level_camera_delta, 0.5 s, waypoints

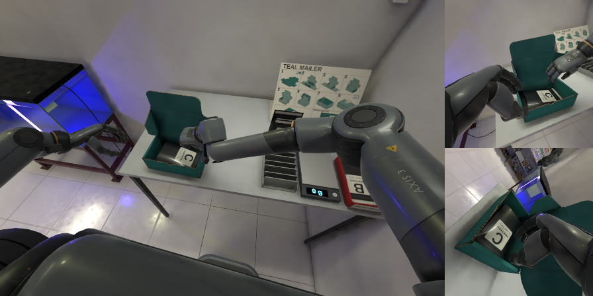R -115 559 439, 9 94 34, -95 -2 31, 35, tips 17 21 124, 26 73 125, 6 72 125, -15 73 121. L -349 461 363, 52 85 6, -18 18 -97, 40, tips 17 -19 123, 26 -75 125, 6 -75 124, -15 -75 121. Base. Camera 1464, 0 79 61, 100 0 0

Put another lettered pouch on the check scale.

R542426464530513520497t500502500i500499500m500500500r500499500 L501499500500500500501t500500500i500500500m500500500r500500500 B500500500
